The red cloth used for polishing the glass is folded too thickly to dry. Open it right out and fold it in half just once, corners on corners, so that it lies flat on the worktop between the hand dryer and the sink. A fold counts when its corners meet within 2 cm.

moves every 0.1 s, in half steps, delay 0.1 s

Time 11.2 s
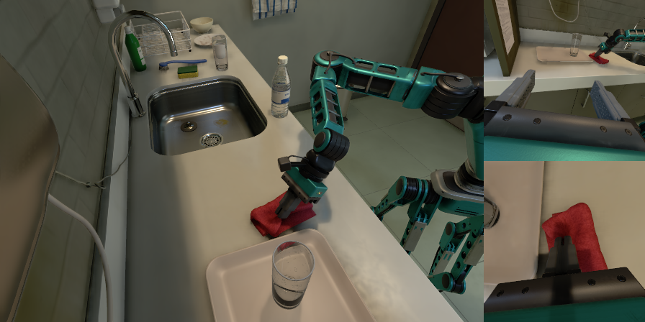C544 R518640350450582474454501589003e555584436 L673603284401511499499505600094e774635326

R547502528502534496500
R539502524500528497500
R522502514500516497500
hold
hold
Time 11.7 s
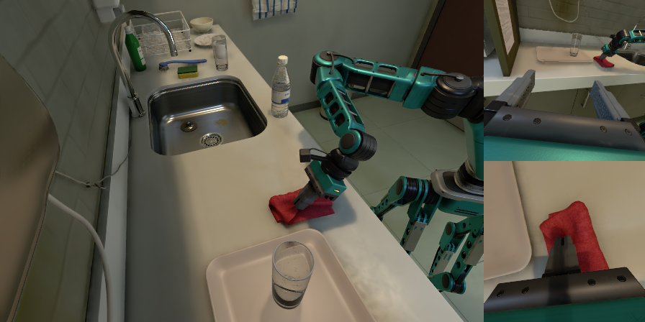C544 R528641356447584489480500598003e555584435 L673603284401511499499505600094e774635326

R500500500
R501496502
R499474508500498500500
R494454519500496500500
R488448538500494500500e529498545
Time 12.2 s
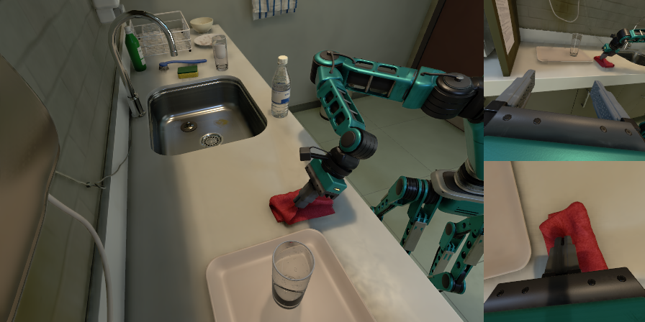C544 R528639357447584488479500598003e555584437 L673603283401511499499505600094e774635326

R482454554500494500500e540500557
R480472565500494500500e550498565
R479494571500494500500e556494563
R478516569501494502500e555496554
R478530562501494502500
